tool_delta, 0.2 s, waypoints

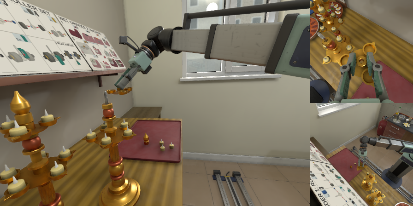R -126 52 499, -64 68 -36, -49 0 87, 24. Camera 403, -1 25 97, 100 6 0

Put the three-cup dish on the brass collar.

R558454487502501499489
